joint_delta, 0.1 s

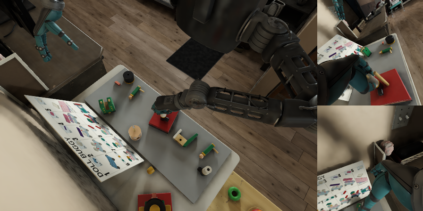R joints 78 53 -48 101 71 -93 92, 596 -246 345, 13 58 -80, 76 -58 -30, 96, tips 15 -12 123, 21 106 124, 4 106 125, -13 107 122. L joints 93 59 -103 128 76 -43 12, 430 97 111, 3 -2 -100, -49 87 -3, 19, tips 15 -30 124, 23 -63 125, 6 -64 125, -10 -43 56. Torso joints 303. Base. Camera 716 308 817, -36 -31 -88, -67 74 2

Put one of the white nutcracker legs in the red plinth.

L498499499498498502500494t499500500i500501500m500501500r500501501
